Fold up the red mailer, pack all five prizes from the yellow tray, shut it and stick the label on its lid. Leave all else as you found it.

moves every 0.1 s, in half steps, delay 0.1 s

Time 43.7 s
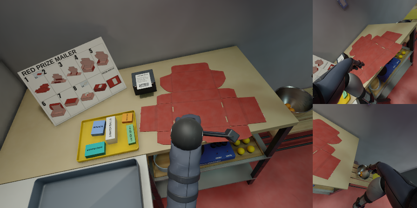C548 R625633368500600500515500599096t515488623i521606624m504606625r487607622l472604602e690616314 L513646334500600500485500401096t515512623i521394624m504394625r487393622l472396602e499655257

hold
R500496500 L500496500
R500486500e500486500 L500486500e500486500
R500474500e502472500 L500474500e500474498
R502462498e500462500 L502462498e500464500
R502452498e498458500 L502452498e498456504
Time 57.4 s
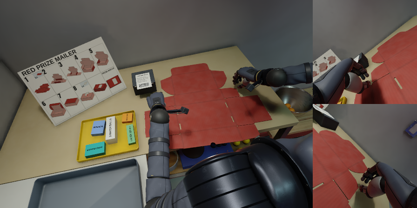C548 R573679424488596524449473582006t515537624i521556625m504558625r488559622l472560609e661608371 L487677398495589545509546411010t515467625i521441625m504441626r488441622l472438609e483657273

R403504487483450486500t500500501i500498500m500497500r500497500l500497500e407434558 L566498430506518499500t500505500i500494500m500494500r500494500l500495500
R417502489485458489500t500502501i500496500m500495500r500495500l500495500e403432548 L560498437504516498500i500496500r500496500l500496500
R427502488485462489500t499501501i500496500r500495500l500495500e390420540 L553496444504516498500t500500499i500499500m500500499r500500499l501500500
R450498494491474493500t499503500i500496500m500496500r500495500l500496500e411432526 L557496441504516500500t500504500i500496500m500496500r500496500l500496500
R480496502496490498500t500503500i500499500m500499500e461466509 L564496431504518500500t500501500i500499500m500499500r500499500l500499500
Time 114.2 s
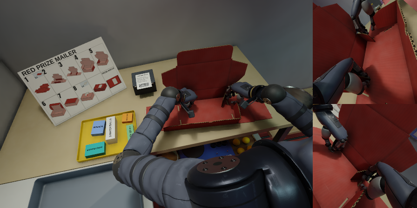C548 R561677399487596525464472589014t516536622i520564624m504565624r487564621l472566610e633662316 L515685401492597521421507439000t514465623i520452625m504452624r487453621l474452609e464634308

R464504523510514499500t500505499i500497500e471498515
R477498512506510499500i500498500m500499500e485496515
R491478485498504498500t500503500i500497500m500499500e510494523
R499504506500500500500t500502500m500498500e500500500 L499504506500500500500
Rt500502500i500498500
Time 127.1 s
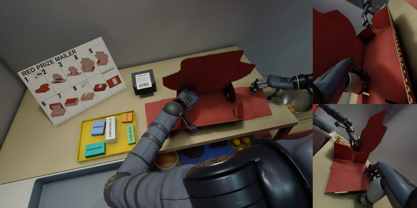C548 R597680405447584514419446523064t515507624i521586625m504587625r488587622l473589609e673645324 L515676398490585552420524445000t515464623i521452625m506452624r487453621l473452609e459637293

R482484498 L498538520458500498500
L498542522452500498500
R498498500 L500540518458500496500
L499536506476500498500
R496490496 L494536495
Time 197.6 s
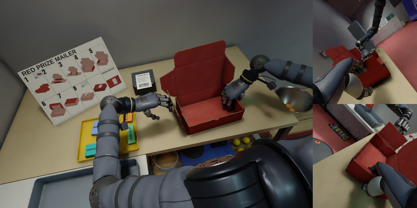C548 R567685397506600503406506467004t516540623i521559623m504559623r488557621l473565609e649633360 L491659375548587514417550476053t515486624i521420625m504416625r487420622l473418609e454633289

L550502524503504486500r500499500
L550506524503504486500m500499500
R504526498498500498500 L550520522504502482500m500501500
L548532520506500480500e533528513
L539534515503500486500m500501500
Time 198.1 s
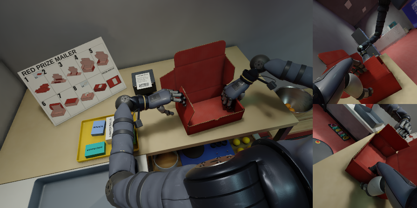C548 R567685397505600502406506467004t516540623i521559623m504559623r488557621l473565609e649633360 L505662380561578516425563480053t515487624i521420625m504417625r487419622l473418609e462639294

L531530513m500501500
L527526512500500504500
L523524510497500512500
L517518508494500524500m500500501
L513514507491500533500
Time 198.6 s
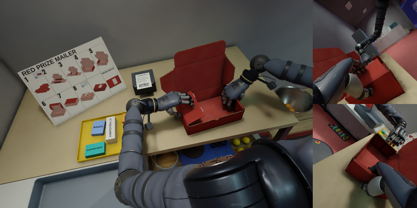C548 R567685397506600502406506467004t516540623i521559623m504559623r488557621l473565609e649633360 L511668382556582515421558479054t515489624i521420625m504419625r487419622l473418609e464641296

L513516507489500537500m500499501r500502500l500502500
L513520507489500539500t501493500i500503500m500501500r500505500l500505500
L511522507489500539500t501491500i500504500
L509522507491500535500
L508518505494500522500
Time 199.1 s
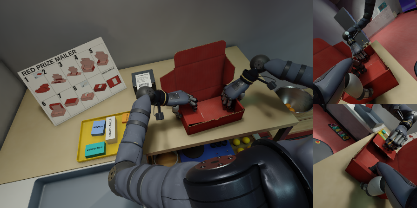C548 R567685397506600503406506467004t516540623i521559623m504559624r488557621l473565609e649633360 L513672383524597507406525476051t515488625i521423625m504420625r487424622l473422609e461635301

Lt500493499
Lt500495499i500499500m500499500
Lt500496500i500498500
L502510502498500502500t500497500
L500520496497500508500t500497500
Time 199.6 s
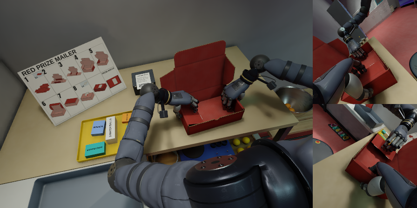C548 R567685397505600502406506467004t516540623i521559623m504559624r488557621l473565609e649633360 L513673383520598506405521475053t515489624i521422625m504419625r487424622l473422609e461635302

L497530492495500514500t500497500i500499500
L491536493495500514500t501497500
R502526498 L486536497497500512500t501499500i500501500r500501500
L496534504497500510500t500501500i500501500
L507530511495500508500t500495500i500499500m500504500l500502500
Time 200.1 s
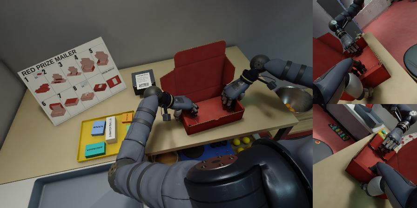C548 R567685397505600502406506467004t516541623i521559623m504559624r488558621l473565609e649633360 L512681381509600503404510475051t515487624i521421625m504419625r487424622l473422609e462635302

L505520508497498506500i500499500
L500508504500496502500t500491500m500508500l500505500
L498504502500496498500t500498500i500501500m500499500l499500500
L498502504t501487498i500507499m500502499r500503499
L498502504500498498500t503474494i499514498m500506498r500505499l500498500
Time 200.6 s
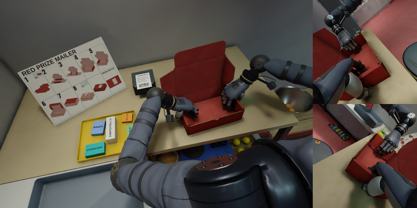C548 R567685397506600502406506467004t516540623i521559623m504559624r488557621l473565609e649633360 L512683382508600502404508473047t514484624i521422625m504422625r487424622l472425609e463636302

L496502504500496498500t504465490i499518497m500510498
L494500501500496496500i499513498r501505499
R504526498 L494498501501496494500t503467489i500514497m500508499r500504500l500505500
L494498501503496492500t503471489i500512497m500507499l500507500
L492498499503496492500t503474490i500514497m500507499r500503500l500507500
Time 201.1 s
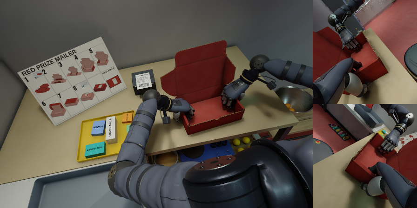C548 R567685397506600502406506467004t516540623i521559623m504559624r488557621l473565609e649633360 L509684381511599504406512469020t515468622i521434624m504432624r487431621l473428609e461636299

L490498499503496492500t503474490i500516496m500509498r500504499l500505500
L486498501501496494500i500516495m500510497r500505499l500504500
Lt503476490i499516494m500510497l500505500
L494502501i499516495m500510497r500504499l500503499
R502526498 L494500501l500504499
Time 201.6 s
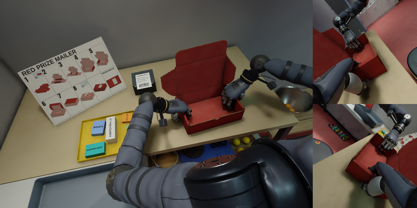C548 R567685397505600502406506467004t516541623i521559623m504559624r488558621l473565609e649633360 L507683380514599505407515468007t515462621i520440623m504439623r487436620l473434609e460636297

L494498501500498498500t503478490r500502500
Lt502477490m501507498l500502500
L496500504498498502500t502477490
L503500506492502521500i499512496m500507498r500501500
L509504507487508539500t502476489i499514495m500508497l500502500
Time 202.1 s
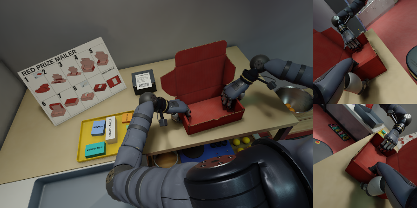C548 R567685397505600502406506467004t516540623i521559623m504559624r488557621l473565609e649633360 L507684380507600502405507468004t516460622i521442624m505440623r487437620l473436609e460635299

L509512507489506533500m500509497e504482543
L505518507494502520500r500501500
R504526498 L503524506497500510500t503473488l500501500
L502532504497500508500
L500534504t504471486m500505499r500501500
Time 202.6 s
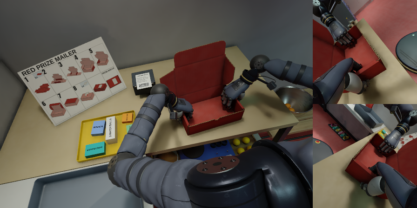C548 R567685397505600503406506467004t516541623i521559623m504559624r488558621l473565609e649634360 L508685381488599498405488471003t516463623i520445623m504444622r487439620l473438609e461633306

L500532504496500502500
hold
hold
R502512500498500498500
R502502500t502523489i500491497m500497498r500498499
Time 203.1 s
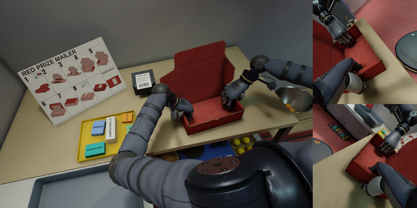C548 R567685397506600503406506467004t516541623i521560624m504559624r488558621l473565609e649634360 L508685381487599497405487471003t516464623i520446622m504444623r487440620l473438609e462633306

R500500502500500500500t501508497i500496499m500498499r500499500 L498530502
R498500504t500499500i500500499m500500499r500500499l500501500e504492502
R498498504t500497500i500501499m500501500r500502500l500502500
R500494500498500500500t500497500i500502500m500503500r500503500l500504500
R505482484496506504500t500496500i500503500m500504500r500505500l500505500
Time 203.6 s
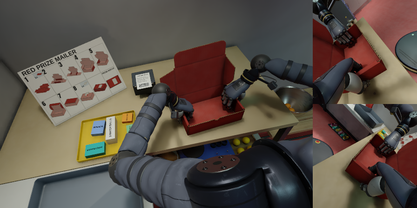C548 R567684396506600503406506468008t516538624i521561623m504561624r487559621l473566609e650633361 L508685381488599497405487471003t516464623i520446622m504444623r487440620l473438609e462633306

R511466469495512510500i500503500l500501500
R511446465495514514500t500495500m500501500r500504500l500499500
R508426475495514514500t499494500i500502501m500501501
R506414482495514514500i500500501l499500500
R497414486497516516500t499498501i500501502m500499502r500499500l499498500
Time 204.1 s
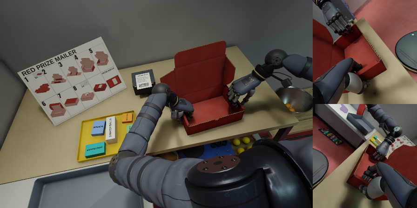C548 R570666387494600499402494480020t515530624i521565624m504565624r487565621l473568609e662630356 L508685381487599497405487471003t516464623i520446622m504444623r487440620l473438609e462632306

R461446483504528520500i500498501m500498501
R424480475514544527500t500503500i500497500m500496500r500496500l500496500
R408494472519550530500i500495500l500496500
R408496470519550530500t500507498i500497499r500495500l500495500
R408498468519546530500t500503500i500496500m500496500e427602415
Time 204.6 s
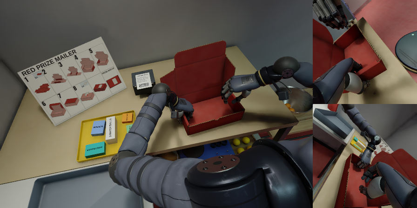C548 R551657380473595518406470515013t515533624i521561625m504561625r487561621l472563609e660640347 L508685381487599497405487471003t516464623i520446622m504444623r487440620l473438609e462633306

R406498468521544530500i500496500m500496500r500496500l500497500e391622370
R408504468522540528500t500501501m500496500l500497500e379606349
R409512466522530524500t500502501i500496500m500497500r500497500e390570356
R407518464524518520500t500503500i500495500m500495500r500496500l500496500e407540375
R409522462526510518500t500504500m500495500r500496500l500496500e421520391
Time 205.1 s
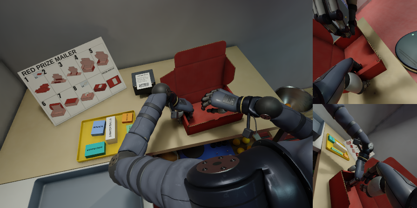C548 R526657370460579546425443533004t515537624i521556625m504555625r487556621l472558609e632663312 L508685381488599497405487471003t516464623i520446622m504444623r487440620l473438609e462633306

R418528469523506514500t500505500i500495500m500495500r500496500l500496500e433508414
R431536484515502509500i500496500r500497500l500497500e443502441
R454530496508500505500t500504500i500498500m500499500e463500469
R480516502t501510497i499494498m500497499e485498489
Rt502522490i499487495m500494497e496500498
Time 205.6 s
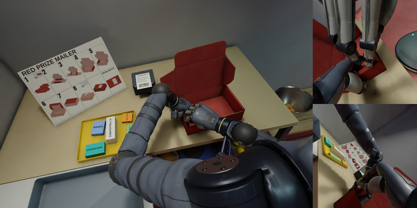C548 R511662366456569557430433527000t515541625i521552626m504550625r487551621l472553609e619664298 L508685381488599497405487471003t516464623i520446622m504444623r487440620l473438609e462633306

Rt504531483i498482491m501491495
L496530500
Rt505529484i497481491 L498530500
hold
R497504510
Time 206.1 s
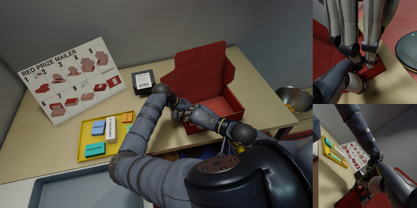C548 R511662366456569557430433527000t515547622i521553626m506549625r487551621l472553609e619664298 L508685381487599497405487471003t516464623i520446622m504444623r487440620l473438609e462633306

R497506512i498479490
Rt504526485
hold
Rt504527485
hold
hold
Rt504526486i497481491
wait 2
Rt504525486m499492496
hold
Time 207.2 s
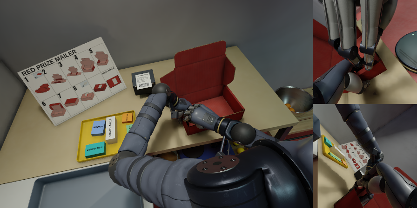C548 R511663366456569557430433527000t515548622i521552626m506549625r487551621l472553609e619664299 L508685381487599497405487471003t516464623i520446622m504444623r487440620l473438609e462633306

Rt504524487i498482492m500493496
Rt504521489i498483493
hold
Ri498482492
Rt503520490i497484493m500494497
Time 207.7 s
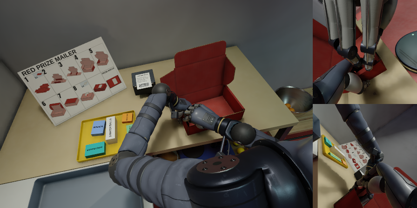C548 R511663366456569557430433527000t515548622i522552626m505549625r487551621l472553609e619664299 L508685381487599497405487471003t516464623i520446622m504444623r487440620l473438609e462633306

hold
Rt504521489i498483492
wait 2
Rt504524487i498482492m500493496
Rt505525486i497481491
Rt505524487
Rt505522488i498482492
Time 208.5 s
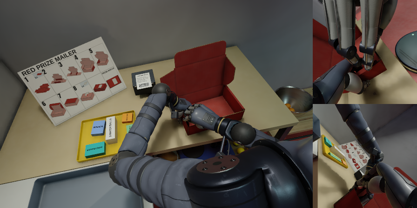C548 R511663366456569557430433527000t514548622i522552626m504549625r487551621l472553609e619664299 L508685381487599497405487471003t516464623i520446622m504444623r487440620l473438609e462633306

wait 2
Ri495486493
hold
Rt504521488
Rt505523487i496486493m501492496
hold
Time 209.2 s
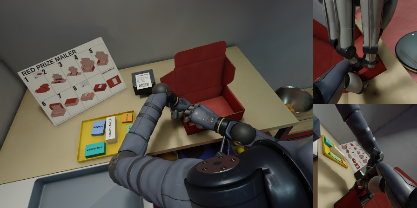C548 R511663366456569557430433527000t514550621i523548625m504550625r487551621l472553609e619664299 L508685381487599497405487471003t516464623i520446622m504444623r487440620l473438609e462633306

Rt505523487i497485493
Rt507524486i499484492
Rt507523487
R501512506t506522488i499485493
R503524506t506522488
R503530506i498486493
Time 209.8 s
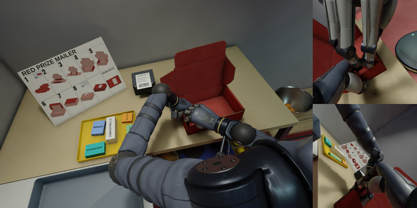C548 R512664367456569557430433527000t513551621i522548625m504551625r487551621l472553609e620664298 L508685381487599497405487471003t516464623i520446622m504444623r487440620l473438609e462633306

R501528506t505519490i498487494m501492496
R499524506t506524486i497484492m501489495r500497500l500499500
R501526506t506520489i499486493m501490495r500496500l500496500
R501532506t506516492i500488494m501490496r500496500
R501538506i498487494
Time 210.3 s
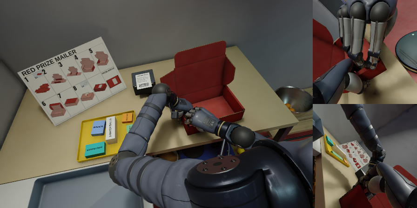C548 R512668367455568558431432526000t513552621i522549625m503551626r487548621l472551609e620664296 L508685381487599497405487471003t516464623i520446622m504444623r487440620l473438609e462633306

R501544506t505513493i498487494m502491496
R503552508t504507497i499490496m503492497
R501554510t503501500i498492497m503493498e506500503
Rt503495502i500494498m502493498
Ri499494498 L498530502
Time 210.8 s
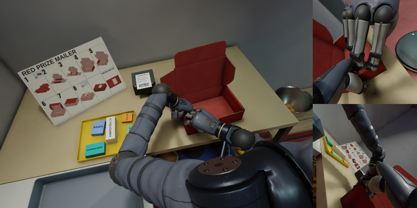C548 R512668366453566559433430524000t513555620i522552626m503555627r487547621l472549609e620663296 L508685381487599497405487471003t516464623i520446622m504444623r487440620l473438609e462633306

R501550510
hold
R501536508495500493500
R499514506498500498500
R516488505 L498522502
R542460502492500495500 L500508502500500500500t503470487i500509497r500501500
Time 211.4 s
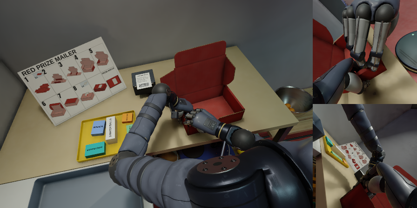C548 R512668366453566559433430524000t513553620i522552626m503553626r487547621l472549609e621664296 L508685381488599497405487471003t516464623i520446622m504444623r487440620l473438609e462633306

R572448508487496493500t502496501i499496498m501496498r500502500l500501500 L502502500t501485495i500505498m500502499
R593458518479494486500t502494503i499500500m501499499r500503500l500503501 L504502500t500501500i500501499m500501499r500499500
R604470523474492482500t502485503i500510501m501508500r500510500l500511501 L502500500t500503500i500500499m500500499r500498500l500498500
R606476523474492482500t502483503i500511501m500508500 L500498500t500504500i500499500m500498500r500496500l500496500
R606480525475494484500m500508500r500510500l500510500 L499480488503502492500t500503500i500497500m500497500r500495500l500495500
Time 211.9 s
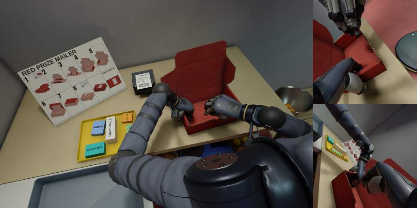C548 R538657370460581542423445533000t514542622i522556626m504557626r487555621l472558610e647659317 L508685381487599497405487471009t515467624i520444623m504442623r487438620l473436609e461633306

R606486527475496486500t501487502i499508500m500507500 L500454472506506478500t500503500i500497500m500497500r500497500l500497500
R608490530479496488500t500493501i499506500m500506500r500509500l501506499 L501432468506506474500r500501500
R608494532483498492500t500494501i499506500m500506500l500505500 L500416476504504478500t500503500i500498500m500498500r500501500
R609498534484500495500t500494500i500506499m500506499r500508500l500508500 L486412481504494482500i500498501
R609500536484500497500i500505500r500505500 L460418478503478486500t500502500i500498501m500497501r500499501l500499500
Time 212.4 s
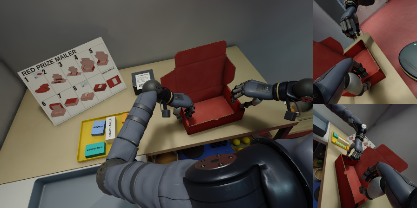C548 R569655378467591525417460539024t515528625i521566626m504566626r487566621l473568610e677639329 L508665375506600502404507472016t515471624i520440623m504439623r487436620l473433609e454629297

R603500541484500495500t500494500i500505500m500506500r500506500l500507500 L430438472505462488500i501497502m500497502r500498501
R596498549486502495500i500504500l500504500 L404460471505448488500t500502501i501496502m500496502r500497501l499498500
R582494567489504493500t500493500i500507500m500507500r500507500l500507500 L397478487503440490500t500504500i501494501m500495501r500496501l499496500
R567492586491504491500t500497500i500504500m500504500r500504500l500502500 L403486511503436494500t500501500i500497500m500498500r500498501l499499500
R551494601493506491500t500493500i500506500m500506500r500506500l500506500 L415490535500436498500t500506500i500493500m500493500r500494500l500494500
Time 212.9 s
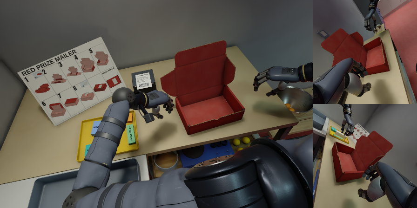C548 R593654394473595515416469545040t515520625i521575626m504575625r487575621l473577610e694614333 L484654371512599511430517431026t515474624i521433625m504433625r487432622l472430609e443619275

R541494606493506491500t500494500i500505500m500506500r500506500l500506500 L423494549498436500500t500502500i500497500m500498500r500498500l500499500
R525494577495504493500 L427498556498434502500t500508500i500491500m500491500r500492500l500492500
R509496531 L428498560498434502500t500502500i500497500m500497500r500497500l500499500
R502500504i500501500 L428498560498436502500t500509500i500492500m500491500r500491500l501493500
R498500498 L428498560498436502500t500507500i500494500l500494500
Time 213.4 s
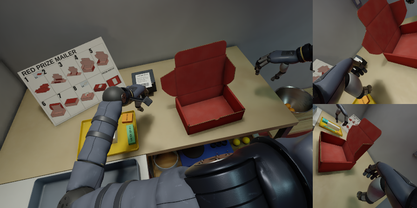C548 R600652410478597512416475549051t514514625i521580626m504581625r487581621l473583610e689615340 L463653386504599514483514403040t515480624i521425625m504425625r487425622l473424609e443619279

L448498548500452504500
L478500524500478504500r500498500l500497500
L495502506500494502500
Ll500499500
L502500498
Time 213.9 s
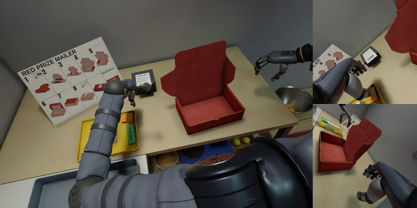C548 R599653410478597512417475549052t514514625i521580626m504581625r487581621l473583610e689615340 L456653393500599514505514401051t515486624i521420625m504420625r487420622l473417609e445621284

hold
R502500500
R502498498
R502498496
L500500500
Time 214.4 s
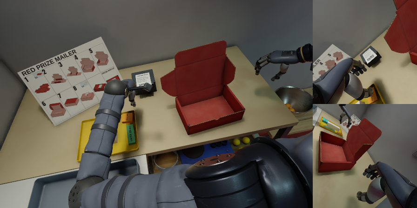C548 R600652409478597512417475549052t514514625i521580626m504581625r487581621l473583610e690615339 L457653393500599514505514401051t515486624i521420625m504420625r487420622l473417609e445622284

hold
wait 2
Lt500502501i500497501m500499500
Lt500509501i501489502m501493501r500509498l500504500
Lt500518500i502484501m501484501r501528483l503521496
Lt500521498i503480498m502478500r502539459l506541478
